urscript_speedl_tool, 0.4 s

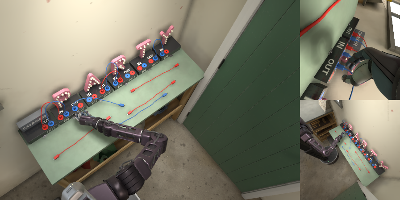R -222 1357 529, -37 37 85, -93 -7 -37, 22, tips 13 22 104, 20 57 105, 6 57 105, -8 33 56, -18 33 50. Base. Camera 2285, 10 90 42, 99 -11 0

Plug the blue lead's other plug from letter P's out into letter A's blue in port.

speedl(in_tool([-0.002, -0.080, -0.039, 0.55, 0.35, 0.29]), a=5)
rq_move(185)
set_thumb([0.000, 0.000, 0.000])
set_index([0.000, 0.000, 0.000])
set_middle([0.000, -0.003, 0.000])
set_ring([0.000, 0.000, 0.000])
set_little([0.000, 0.000, 0.000])
set_base([0.000, 0.000, 0.000])
